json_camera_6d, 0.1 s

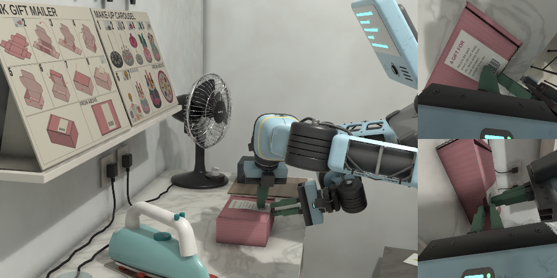R 184 193 1543, -94 20 26, -24 -96 -14, 13. L 143 176 1546, -8 89 45, 99 1 14, 0. Base. Camera 558, 1 -98 -20
{"right": {"position": [0.184, 0.193, 1.543], "rotation": [-0.225, 0.192, -0.955, -0.241, -0.961, -0.136], "gripper": 0.013}, "left": {"position": [0.143, 0.176, 1.546], "rotation": [-0.121, -0.454, 0.883, 0.990, 0.012, 0.142], "gripper": 0.000}, "base": [0.000, 0.000, 0.000]}

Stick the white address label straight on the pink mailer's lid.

{"right": {"position": [0.196, 0.186, 1.541], "rotation": [-0.225, 0.193, -0.955, -0.245, -0.960, -0.136], "gripper": 0.040}, "left": {"position": [0.146, 0.163, 1.542], "rotation": [-0.126, -0.444, 0.887, 0.990, -0.003, 0.139], "gripper": 0.040}, "base": [0.000, 0.000, 0.000]}
